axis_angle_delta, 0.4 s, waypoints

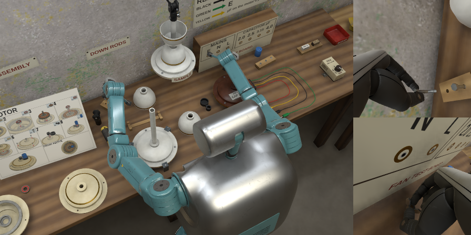R 660 -409 864, 13 5 -99, 38 -92 0, 1, tips 18 34 106, 19 57 108, 6 44 67. L 724 223 953, 25 43 -87, -86 50 0, 0, tips 16 -37 124, 16 -58 125, 7 -45 63. Base. Camera -373 444 2452, 47 -26 -84, -46 -89 1

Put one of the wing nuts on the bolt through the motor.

right position: -0.1 0.0 0.7; rotation: 0.21 0.90 -0.39 0.1; gripper: 0.1; thumb: 0.0 0.4 -0.2; index: 0.1 -0.4 -0.3; middle: 0.0 0.1 -0.4
left thumb: 0.2 -1.4 -0.5; index: 0.2 1.3 -0.5; middle: 0.0 0.0 0.0
base: 0.0 0.0 0.0
